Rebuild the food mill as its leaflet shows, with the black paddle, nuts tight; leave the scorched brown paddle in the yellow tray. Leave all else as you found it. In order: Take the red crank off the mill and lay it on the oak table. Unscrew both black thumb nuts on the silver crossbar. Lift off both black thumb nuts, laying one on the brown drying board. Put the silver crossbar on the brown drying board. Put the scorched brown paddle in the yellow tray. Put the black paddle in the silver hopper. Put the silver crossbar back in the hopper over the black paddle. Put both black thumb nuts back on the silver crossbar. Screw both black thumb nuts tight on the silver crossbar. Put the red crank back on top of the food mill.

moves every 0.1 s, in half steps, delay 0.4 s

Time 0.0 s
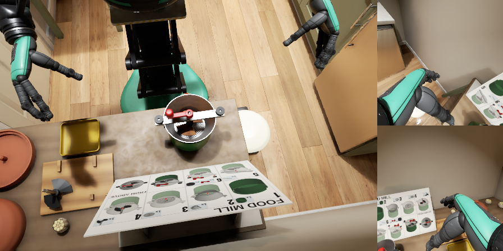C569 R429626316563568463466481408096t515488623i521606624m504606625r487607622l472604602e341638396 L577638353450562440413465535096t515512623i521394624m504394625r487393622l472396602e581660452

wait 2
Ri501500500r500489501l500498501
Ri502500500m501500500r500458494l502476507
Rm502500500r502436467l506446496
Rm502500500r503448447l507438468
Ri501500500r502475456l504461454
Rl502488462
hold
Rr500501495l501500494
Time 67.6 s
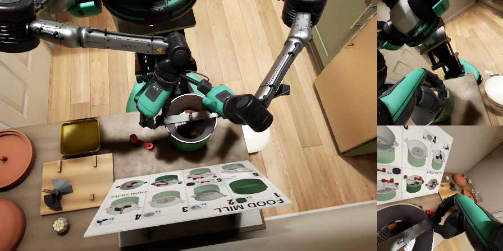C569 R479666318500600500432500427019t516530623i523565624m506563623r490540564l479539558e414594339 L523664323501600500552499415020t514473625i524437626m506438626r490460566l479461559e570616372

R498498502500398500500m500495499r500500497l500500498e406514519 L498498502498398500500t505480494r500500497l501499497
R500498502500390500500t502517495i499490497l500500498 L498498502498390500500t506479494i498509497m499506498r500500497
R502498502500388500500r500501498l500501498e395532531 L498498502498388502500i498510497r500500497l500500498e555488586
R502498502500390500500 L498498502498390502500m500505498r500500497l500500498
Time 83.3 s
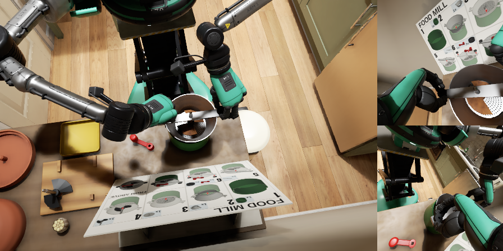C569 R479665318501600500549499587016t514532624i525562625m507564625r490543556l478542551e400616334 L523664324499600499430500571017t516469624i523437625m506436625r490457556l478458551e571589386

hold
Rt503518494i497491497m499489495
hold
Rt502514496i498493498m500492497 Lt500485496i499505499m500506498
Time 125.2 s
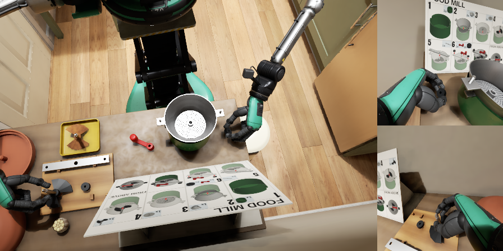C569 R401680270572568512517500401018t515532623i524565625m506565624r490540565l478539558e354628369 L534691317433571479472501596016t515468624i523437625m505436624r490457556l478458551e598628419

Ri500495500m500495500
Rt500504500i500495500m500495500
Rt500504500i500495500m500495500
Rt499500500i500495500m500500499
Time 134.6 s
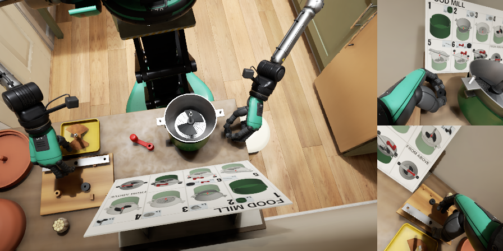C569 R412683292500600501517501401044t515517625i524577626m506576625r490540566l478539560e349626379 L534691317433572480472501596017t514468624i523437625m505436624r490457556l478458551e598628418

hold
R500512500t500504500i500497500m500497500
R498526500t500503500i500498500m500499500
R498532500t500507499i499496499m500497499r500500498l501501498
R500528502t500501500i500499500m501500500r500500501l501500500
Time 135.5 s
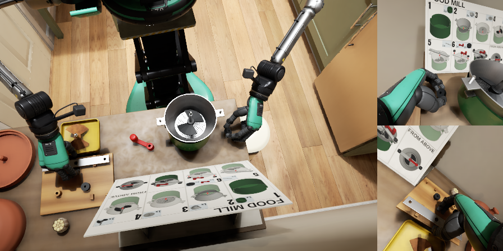C569 R412692292500600500517500401036t515523624i524573625m506574625r490540565l479539559e350627377 L534691317433572479472501596017t514468624i523437625m505436624r490457556l478458551e598628418

Rt500501500i500499500r500500501l501500500
Rt500503500i500493500m500493500r500500501l500500501
Rt500502501i500490501m500490501l500500501
hold
Rt500503500i500495500 Lt501483495
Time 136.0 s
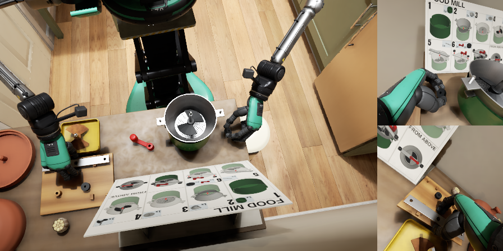C569 R412693292500600500517500401031t515526624i524571625m506572625r490540565l479539559e350627377 L534691317433571479472501596017t514468624i523437625m505436624r490457556l478458551e598628418

Rt500504499m500499499
Rt501511497i499495498m500497498r500500498l500500498
Rt502518494i499492497m500493496r500500497l501500497
Rt502519494i498491497m500492497
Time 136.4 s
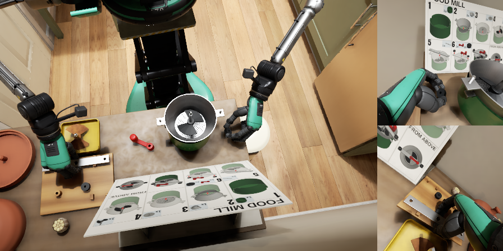C569 R412693292500600500517500401022t515527625i524563626m506563626r490540566l479539560e350627377 L534691317433571479472501596017t514468624i523437625m505436624r490457556l478458551e598628418

Ri498490497m500491497r500500497l501501497
R500496500r500500497
R500484500l500500498
R500472500r500500497l500500498
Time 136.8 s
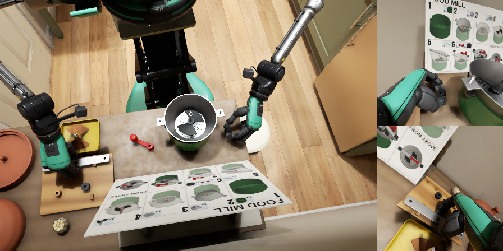C569 R412693292500600500516500401019t515529624i524563626m506563625r490540564l479539557e350627377 L534691317433572479472501596017t515468624i523437625m505436624r490457556l478458551e598628418

R500462500
R500456502r500501497l500501498
R500458500
R502468500
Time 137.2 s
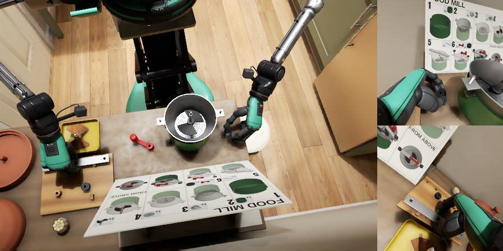C569 R412691292500600500516500401019t515529624i523563626m507563625r490540561l479540555e350627378 L534691317433572480472501596017t515468624i523437625m505436624r490457556l478458551e598628418

R500482500i499490497m499491496r500501498l500501498
hold
hold
Rr499501499
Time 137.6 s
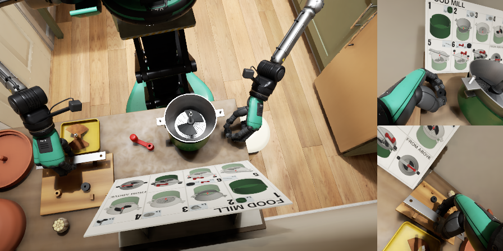C569 R412683292500600500516500401019t515529624i523563626m507563625r490541558l479541553e349627379 L534691317433571479472501596017t515468624i523437625m505436624r490457556l478458551e598628418

R502496500
R506480501
R511460504
R519430506
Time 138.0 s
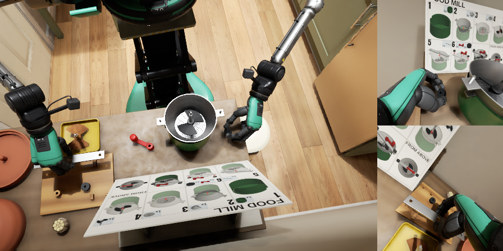C569 R412682292500600500517500401019t515529624i524563626m506563625r490542556l478542551e349626379 L534691317433572479472501596017t515468624i523437625m505436624r490457556l478458551e598628418

R528406510
R548396516
R569404523
R596434531e531460443
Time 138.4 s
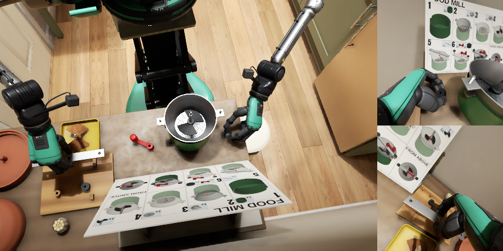C569 R414674293500600500516500401019t515529624i524563626m506563625r490542556l478542551e350626378 L534691317433572480472501596017t515468624i523437625m505436624r490457556l478458551e598628418

R615466537e543456436
R625488539498500500500e554454428
R626498540
R625498539
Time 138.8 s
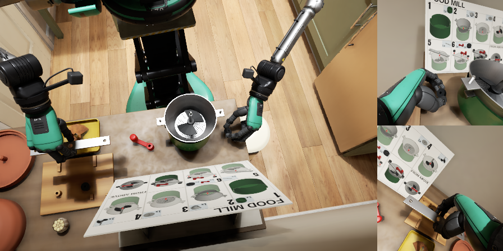C569 R428655298500600500516500401019t515529624i524563626m506563625r490542556l478542551e354620370 L534691317433572480472501596017t515468624i523438625m505436624r490457556l478458551e598627418

R625498539
R624498541498500500500e603456430
R626498542e610458438
R626498542e616464447
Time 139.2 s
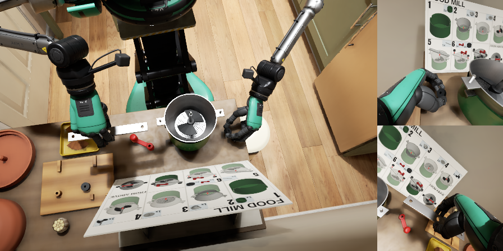C569 R454654306500600499516499401019t515529624i524563626m506563625r490542556l478542551e367611354 L534691317433572480472501596017t515468624i523437625m505436624r490457556l478458551e598628419

R624502541e622474457
R611508536498498500500e617482470
R594516530
R561524519
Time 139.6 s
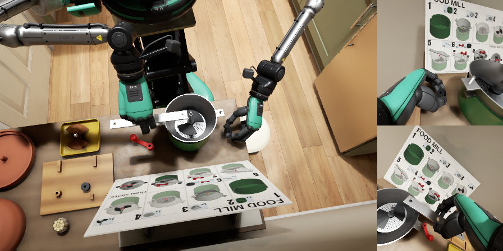C569 R480654315500600498516498401019t515529624i524563626m506563625r490542556l478542551e390602341 L534691317433571479472501596017t515468624i523437625m505436624r490457556l478458551e598627418

R532526511
R509518504
hold
hold
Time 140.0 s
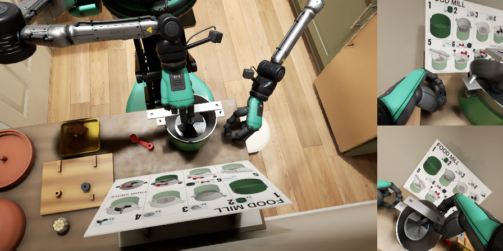C569 R500657321500600497517498401019t515529624i524563626m506563625r490542556l478542551e410601336 L534691317433571480472501596017t515468624i523437625m505436624r490457556l478458551e598628419

hold
R500508498
R498518498498502498500
R498522498
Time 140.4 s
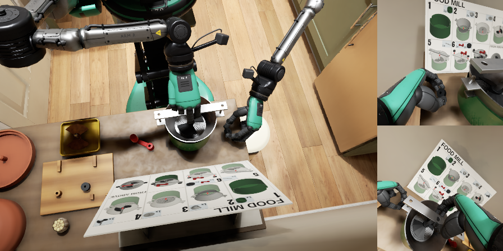C569 R501659322500600497517497401019t515529624i524563626m506563625r490542556l478542551e412602336 L534691317433572479472501596017t515468624i523437625m505436624r490457556l478458551e598628419

R498518500
R500510500
hold
Lt502483494
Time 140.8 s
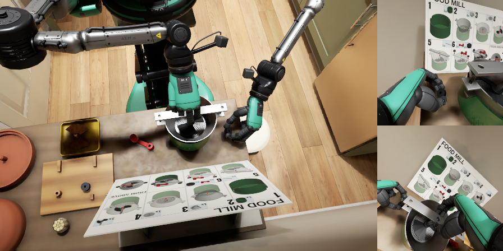C569 R501662321501600497516497401019t515529624i524563626m506563625r490542556l478542551e412603335 L534691317433571479472501596017t515468624i523437625m505436624r490457556l478458551e598628419

hold
hold
R500500502
R500502502502498502500
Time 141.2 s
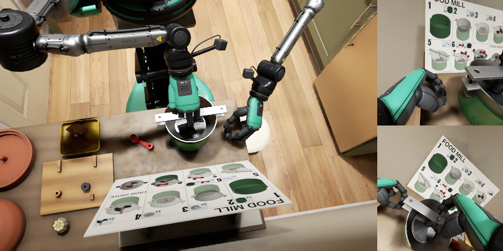C569 R501664321501600497516497401019t515529624i524563626m506563625r490542556l478542551e412604335 L534691317433571479472501596017t515468624i523437625m505436624r490457556l478458551e598628418

R500504502
R500504502
R500504500
R500504500
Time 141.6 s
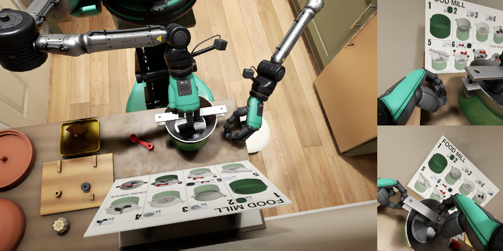C569 R501664321501600497517497401019t515529624i524563626m506563625r490542556l478542551e412604335 L534691317433571479472501596016t515468624i523437625m505436624r490457556l478458551e598628418

hold
hold
hold
R498500500
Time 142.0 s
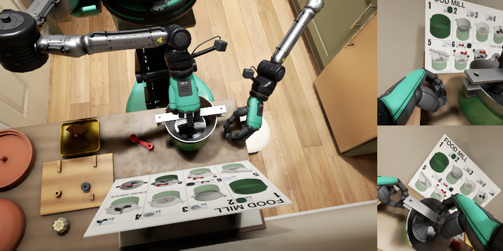C569 R501665321500600497517498401019t515529624i524563626m506563625r490542556l478542551e413605335 L534691317433571479472501596016t515468624i523437625m505436624r490457556l478458551e598628418

R498504500500500498500
R498510500
R500514500
R500514500e502498500
R500512502 Lt500483494
hold
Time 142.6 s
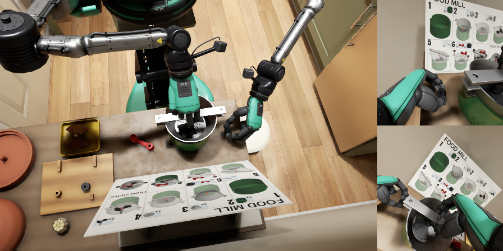C569 R501666321501600498517498401019t515529624i524563626m506563625r490542556l478542551e412605334 L534691317433571479472501596016t515468624i523437625m505436624r490457556l478458551e598628418

R500502502
hold
hold
Rt501509498i499495499m500496499
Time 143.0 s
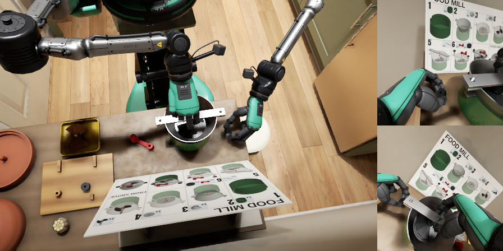C569 R501669321501600498517498401019t515529624i524563626m506563625r490542556l478542551e412605334 L534691317433571479472501596016t515468624i523437625m505436624r490457556l478458551e598627418

Rt501500500i500500501m500499500
Rt500499500i500501500m500501500
R500496500t500498500i500501500m500502500
R500482500i500502499m500502499
R498464500t500498500i500503500m500503500
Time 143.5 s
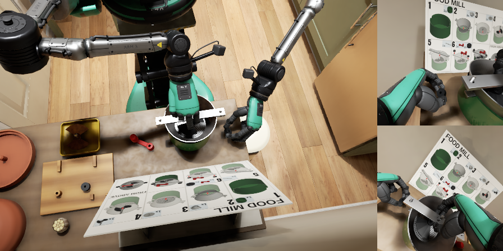C569 R501669322501600498517498401019t515529624i524563626m507563625r490542556l478542551e412605334 L534691317433571479472501596016t515468624i523437625m505436624r490457556l478458551e598628418

R487448493t500492500i500510500m500509500r500500503l500499503
R471444483500496500500t500491500i500511500m500511500r500499503
R438464466500492500500r500498507l501498506
R409488448500488500500l500499504e391512523
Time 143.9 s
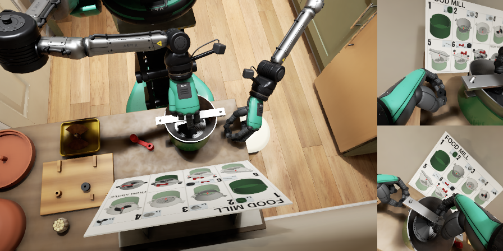C569 R501666321501600498517498401024t516526624i524565626m507566625r490542556l478542551e412604335 L534691317433571480472501596016t515468624i523437625m505436624r490457556l478458551e598628418

R391502437502486500500l500500503e380524533
R387502435502486500500r500500502l500500502e386526543
R389504437502486500500r500500502
R391502437500486500500
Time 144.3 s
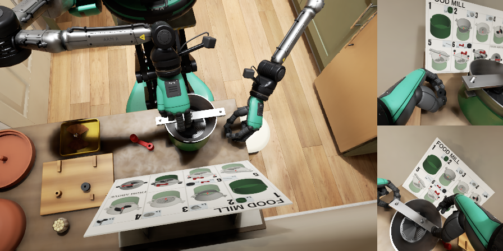C569 R489658314501600498522497402043t515518624i524576626m507576625r490540562l478539556e397604338 L534691317433571479472501596016t515468624i523437625m505436624r490457556l478458551e598628418

R389504437500486502500r500500502l501500501
R389502435500486502500l501500501
R389504435500486500500e442524549 Lt499484494
R389504435500486500500e454518543
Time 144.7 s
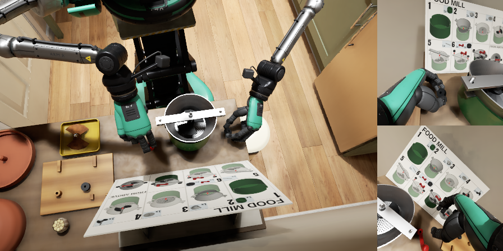C569 R466659301501600499532498405044t515517624i524576626m507577625r490540565l478539558e374610348 L534691317433571479472501596016t515468624i523437625m505436624r490457556l478458551e598627418

R391508437500486502500l500500501
R394522440502486502500
R413554450500488500500
R435584461500490500500
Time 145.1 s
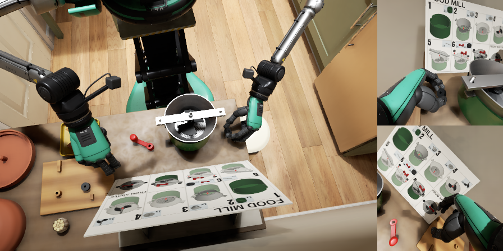C569 R440660285501600499543499410044t515517624i524576626m507577625r490540566l479539559e362616358 L534691317433571479472501596017t514469624i523438625m505436624r490457556l478458551e598628418

R460600477500494502500
R480594488500496502500
R493572496e503510495
R497546497498498500500e503502497 Lt501483495
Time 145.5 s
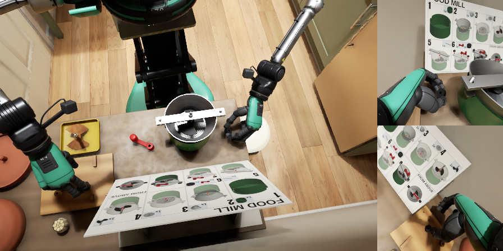C569 R425670276501600500550500413044t515517624i524576626m507577625r490540566l478539560e358621363 L534691317433572479472501596017t514469624i523438625m505436624r490457556l478458551e598628419

R498522500
hold
hold
hold
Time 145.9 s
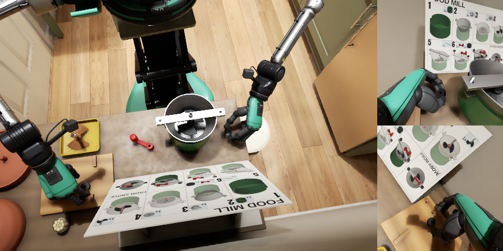C569 R422686274500600500552500414044t515517624i524576626m507577625r490540566l478539560e359624362 L534691317433571479472501596017t514469624i523438625m505436624r490457556l478458551e598627418

hold
hold
R500498500
hold
R500498500
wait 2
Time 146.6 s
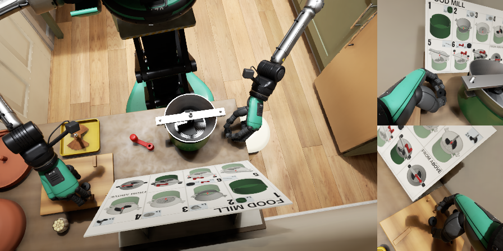C569 R422687274500600500552500414044t515517624i524576626m507577625r490540566l478539560e359624362 L534691317433571479472501596017t514469624i523438625m505436624r490457556l478458551e598627418

R500514502t500505500i500494500m500495500
R499528504
R499534504m500495500 Lt502483495
R500530502t500501500m500499500
R500518500t500507499i499496499m500497499r500500499l500500499
Rt499500500i500499500m500499500r501500500l501500500
Rt500507499i500497499m500496499r500500499l501500499
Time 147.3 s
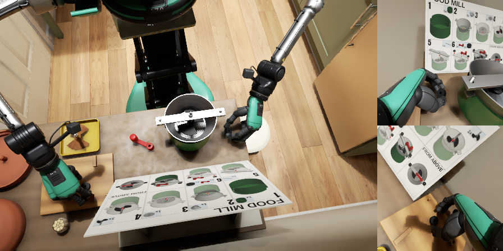C569 R422691275500600500552500414036t516521624i524571626m507572625r490540566l478539560e359625362 L534691317433571479472501596017t514469624i523438625m505436624r490457556l478458551e598627418

Rt500498500i500502500m500500501r500500501l501500500
Rt500501500i500498500m500499500
Rt500504501i500497501m500494501
Rt500509500m500495500
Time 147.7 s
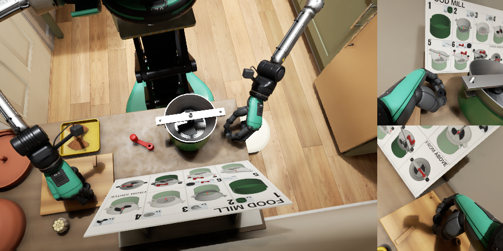C569 R422694275500600500552499414028t515526624i524568625m507569625r490540566l479539559e359626361 L534691317433571479472501596017t515469624i523438625m505436624r490457556l478458551e598627418

Rt500504500i500495500m500495500
Rt500499500
Rt500506498i499495498m500496498r500500499
Rt501515496i499493498m499493498r500500497l500500497
Rt502518495i499493498m499493497
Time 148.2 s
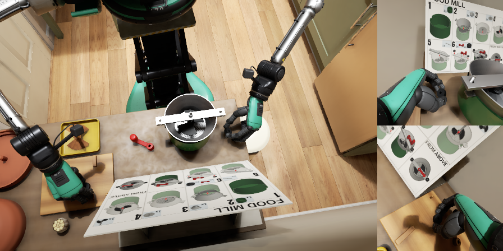C569 R422694275500600500552499414021t515530624i524566626m507565625r490540566l479539559e359626361 L534691317433571479472501596017t515469624i523438625m505436624r490457556l478458551e598627418

Rr500500497
R500488502t502516495i499491497m500492497r500500497l500500498
R500476502r500500497l501500498
R500464500t501516495i498490497r500500497l501501498
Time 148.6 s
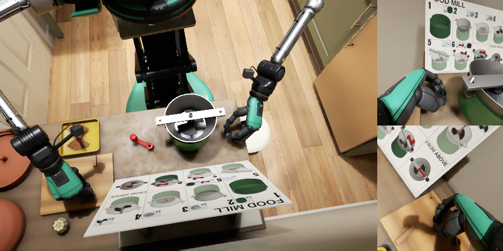C569 R422694275500600500552499414018t515530624i524563625m506563625r490540565l479540558e359626361 L534691317433571479472501596017t515469624i523438625m505436624r490457556l478458551e598627418

R500460500502500500500r500500497l500501498
R500464500
R500474500t501517495r500501497l500500498
R500486500
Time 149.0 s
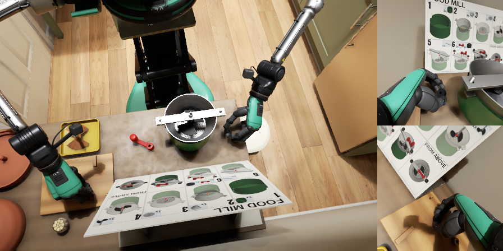C569 R422691275500600500552499414017t516531624i524563625m506563625r490540561l479540555e358625362 L534691317433571479472501596017t515469624i523438625m505436624r490457556l478458551e598627418

Rl500501498
R500498500
Rr500501499
R502496502 L500496500
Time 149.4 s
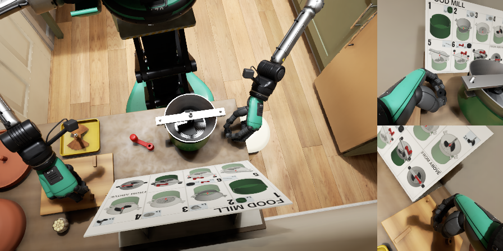C569 R422684275500600500552500414017t515531624i524563625m506562625r490540558l479540553e358624362 L534691317433571479472501596017t515469624i523438625m505436624r490457556l478458551e598627418

R505484505 L502486498
R510466508r499502499 L502470498
R519442514 L505448497
R528420520 L505428495
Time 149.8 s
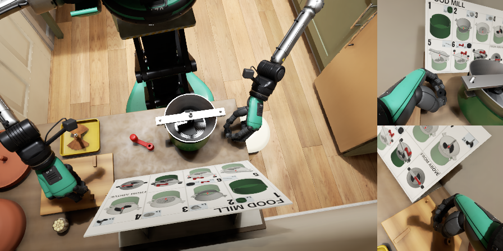C569 R422684275500600500552500414017t515531624i524563625m506563625r490541557l478541551e358624362 L534691317433572479472501596017t515469624i523438625m505436624r490457556l478458551e598627418

R539406529500494500500 L506410493
R549404537500486500500t501518494m500492497e505472495 L506398491500500498500e500486510
R567426549500470500500t501519494i498490497m500491497 L502394492500504490500e502476509
R581454561500454498500 L494400499500510480500
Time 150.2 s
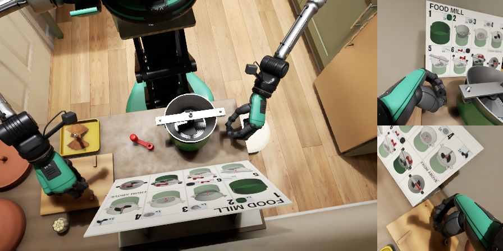C569 R425673278500600500552500414017t515531624i524563625m506563625r490543556l478542551e358622363 L535681316433571479472501596017t515469624i523438625m505436624r490457556l478458551e598624421

R586478564500444498500m500491496 L484426507501516467500
R586494566502440498500 L475462513501520457500
R586500564502438498500 L470484516502524451500
R588500564500438498500 L470494518502524451500
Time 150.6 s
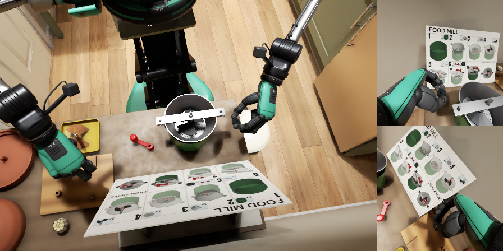C569 R439657287500600499568499426017t515531624i524563625m506563625r490543556l478542551e359617362 L535660315437576481475503597017t515469624i523438625m505436624r490457556l478458551e598619423

R588500564500440498500e537492463 L469496520500524451500e482458461
R586500566500440498500e544490458 L469496520500524451500
R583500563500442498500e548492457 L470496518501522455500
R576502557503446497500 L472502516501520459500
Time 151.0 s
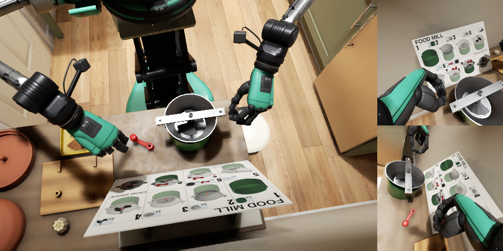C569 R457656301501600500593499462017t515531624i524563625m506562625r490543556l478542551e364617356 L530655319463593491492506599017t515469624i523438625m505436624r490457556l478458551e596612416

R559512541503458497500 L481512510500514471500
R539522527500474498500 L489522506501508484500
R517526514500488500500 L495526505501504494500
R505522505 L497522503500502498500
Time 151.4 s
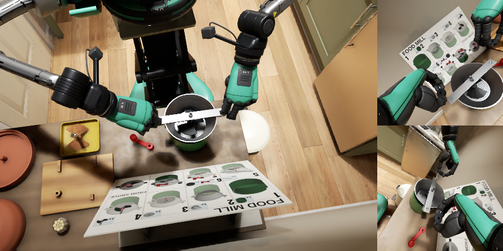C569 R474656314502600501600498503017t515531624i524563625m506562625r490543556l478542551e374615347 L525655323494600495510505599017t515469624i523438625m505436624r490457556l478458551e592604408

R500514502 L500512502
R500506500500500498500
hold
hold
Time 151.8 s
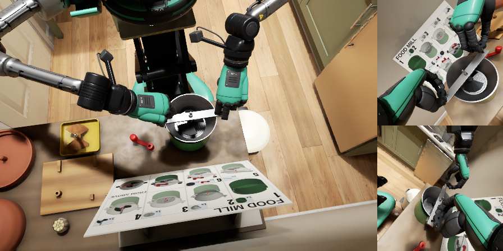C569 R479661318502600502599498516017t515531624i524563625m506562625r490543556l478542551e378617344 L524660324502600496514504599016t515469624i523438625m505436624r490457556l478458551e591603405

R498500500500500502500 L500500500500500502500
R498502498 L500500500501500504500
R500504498 L500500500503500505500
R500506500 L500500500503500505500
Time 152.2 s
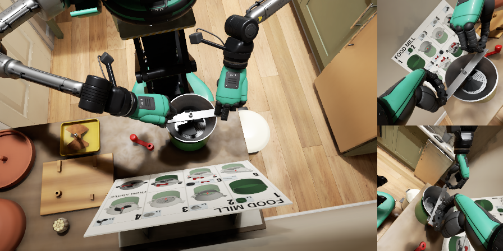C569 R479662318503600502599497516017t515531624i524563625m506562625r490543556l478542551e378618344 L523661324502600496515504599016t515469624i523438625m505436624r490457556l478458551e591604405

R500508500 L500502500503500505500
R500506500 L500502500503500505500
R500506500 L500506500
R500506500 L500510502
